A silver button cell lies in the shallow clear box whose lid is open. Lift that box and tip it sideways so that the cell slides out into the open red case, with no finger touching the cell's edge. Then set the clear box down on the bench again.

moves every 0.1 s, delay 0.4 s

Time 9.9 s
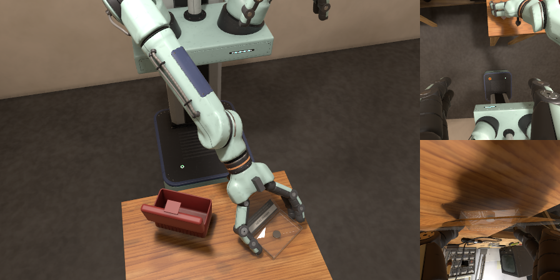C551 R538690338548571448578492562103t500437677i515563678m485561678e453595432 L541603429500600500403500478152t500592677i515409678m485409678e563541515

Rt500513500
Rt500513500i500485500m500492499
Rt500513500i500483500m500495499
Rm500496500
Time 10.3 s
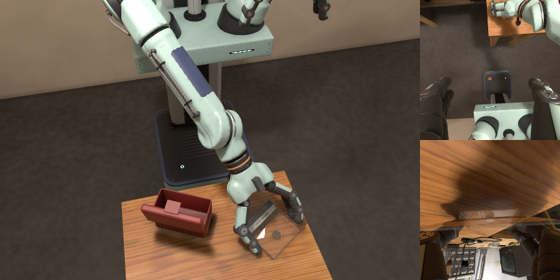C551 R538690338548571448578492562102t500435677i515562678m485557678e453595432 L541603429500600500403500478152t500592677i515409678m485409678e563541515

Rt500513500
hold
R500497501
R499492503
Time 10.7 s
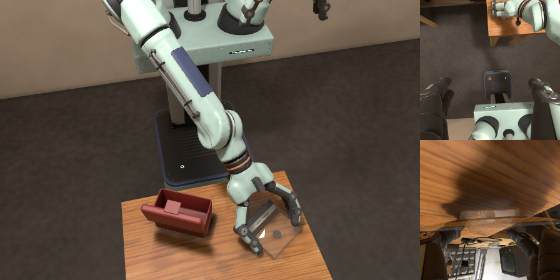C551 R538690338548571448578492562093t500438677i515562678m485546678e453595432 L541603429500600500403500478152t500592677i515409678m485409678e563541515

R497485505
R494478508501501499500
R489474508504504498500
R483475506507508496500
R480479504510511494500
